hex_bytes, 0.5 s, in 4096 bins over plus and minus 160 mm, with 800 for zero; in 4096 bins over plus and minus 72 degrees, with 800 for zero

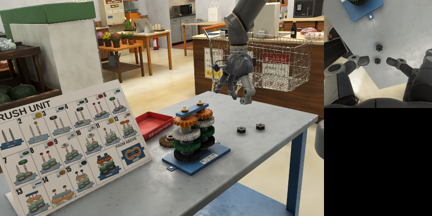R 253 370 994, 0 100 -2, -25 2 97, 42, tips 0 -34 157, 30 124 157, 0 32 160, -30 124 157. Base. Camera 1306, -3 35 94, 100 9 0

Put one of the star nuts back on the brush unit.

76C83A86F7EE7FE831B91800800800800800800800800800800800800800800800
